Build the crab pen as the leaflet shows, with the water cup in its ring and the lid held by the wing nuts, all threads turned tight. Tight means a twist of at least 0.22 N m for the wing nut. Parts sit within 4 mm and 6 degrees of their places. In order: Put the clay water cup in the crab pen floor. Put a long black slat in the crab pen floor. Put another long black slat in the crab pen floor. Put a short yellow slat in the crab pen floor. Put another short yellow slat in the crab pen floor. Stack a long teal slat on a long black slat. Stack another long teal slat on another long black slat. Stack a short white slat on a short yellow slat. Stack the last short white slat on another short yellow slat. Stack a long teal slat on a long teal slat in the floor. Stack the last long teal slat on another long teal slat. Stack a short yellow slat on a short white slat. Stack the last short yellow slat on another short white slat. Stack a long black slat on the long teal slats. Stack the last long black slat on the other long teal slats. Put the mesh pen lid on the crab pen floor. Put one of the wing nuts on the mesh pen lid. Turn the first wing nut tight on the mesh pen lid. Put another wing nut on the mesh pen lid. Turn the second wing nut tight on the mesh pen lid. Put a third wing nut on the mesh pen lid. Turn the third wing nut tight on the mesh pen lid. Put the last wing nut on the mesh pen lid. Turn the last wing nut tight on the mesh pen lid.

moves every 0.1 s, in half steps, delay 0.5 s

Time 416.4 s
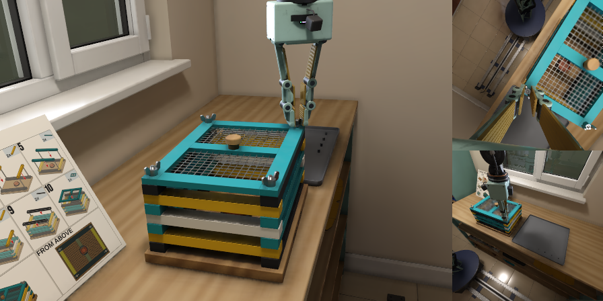C521 R535572481500600500401500489015e553388419

R502500499499582498500
R500500500500584500500
R502500499500584500500
R502500499500584500500
R502500499500582500500
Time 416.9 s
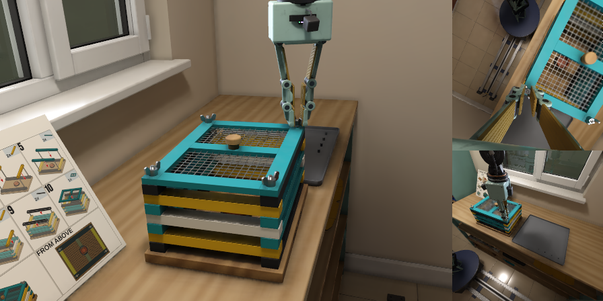C521 R535572481500600500400500506015e553388419

R502500499500582500500
R502500499500584500500
R502500499500584500500
R502500499500582500500
R502500499500582500500
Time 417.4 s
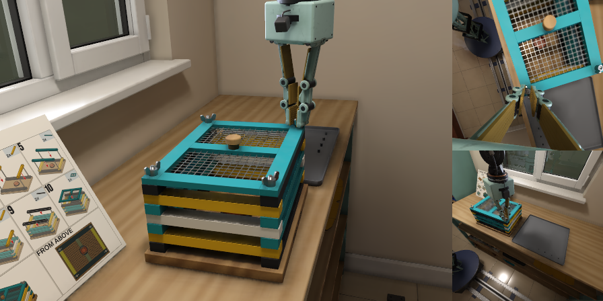C521 R535572481500600500432500573015e553388419

R502500499498584501500
R502500499500584500500
R502500499500584500500
R502500499500584500500
R502500499498582501500
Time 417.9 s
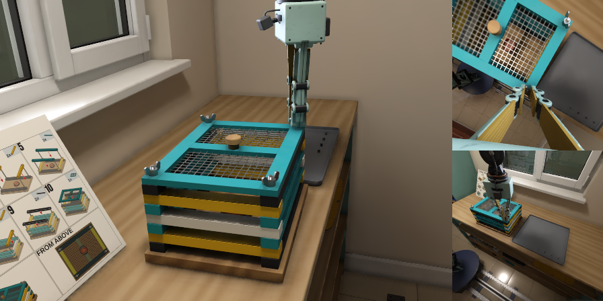C521 R535572481500600500501500600015e553388419

R502500499500582500500
R502500499500584500500
R502500499498584501500
R502500499498584501500
R502500499500584500500
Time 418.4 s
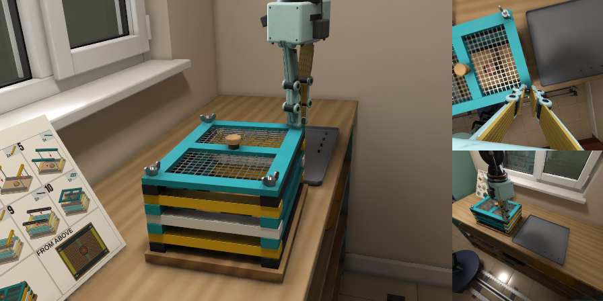C521 R535572481500600500571500571015e553388419

R502500499500582500500
R502500499498582501500
R502500499500584500500
R502500499500584500500
R502500499498582501500
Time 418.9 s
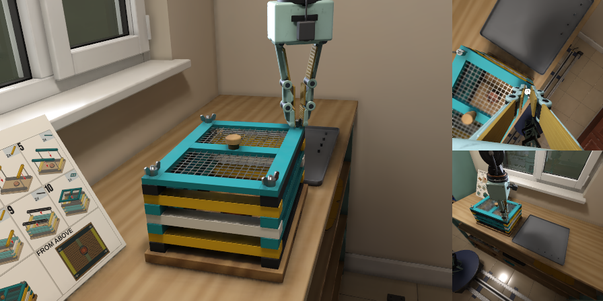C521 R535572481500600501600500502015e553388419

R502500499498582501500
R502500499500584500500
R502500499500584500500
R502500499500584500500
R502500499500584500500
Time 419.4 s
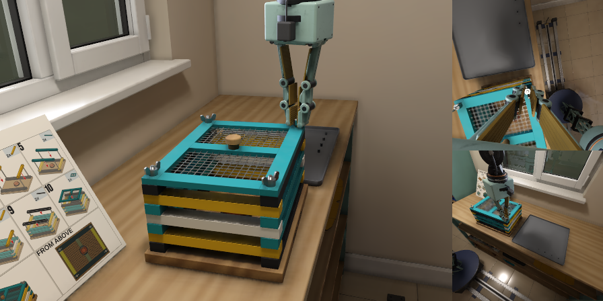C521 R535572481500600501574500433015e553388419

R500500500500582500500
R502500499500582500500
R502500499500582500500
R502500499500584500500
R502500499500584500500
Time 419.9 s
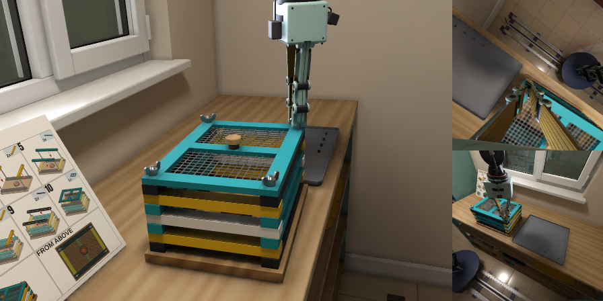C521 R535572481500600500499500400015e553388419

R500500500500582500500
R502500499500570500529
R502500499500514500500
R502500499500452500500
R502500499500420500500
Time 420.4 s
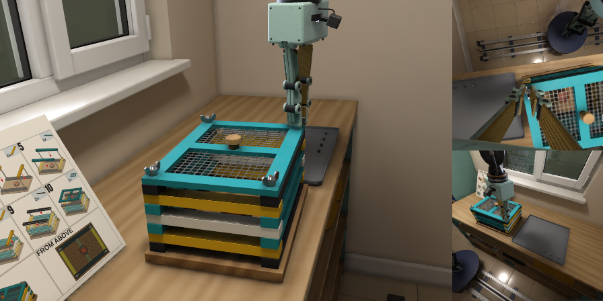C521 R535572481500600500430500429015e553388419

R500500500500414500500
R502500499500412500500
R502500499500412500500
R500500500500414500500
R498500501500416500500
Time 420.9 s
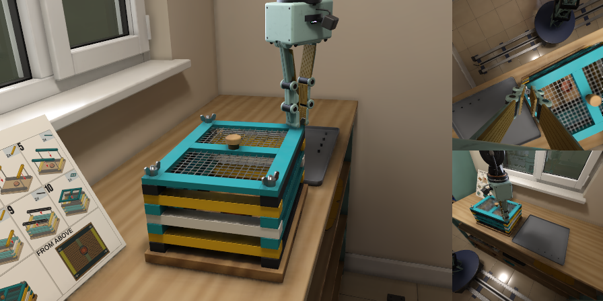C521 R535572481500600500426500433015e553388419

R498500501500416500500
R500500500500416500500
R500500500500416500500
R500500500500416500500
R500498500500416500500
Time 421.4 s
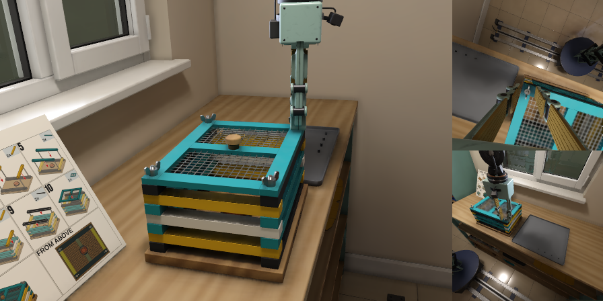C521 R536572481500600500503500400044e553388419

R500500500500416500500
R500500500500416500500
R500500500500418500500
R500500500500418500500
R500500500500416500500
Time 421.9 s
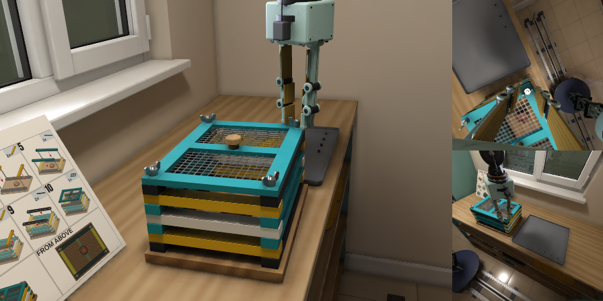C521 R535572481500600500572500431044e553388419

R500500500500416500500
R500500500500416500500
R500500500500416500500
R500500500500416500500
R500500500500416500500
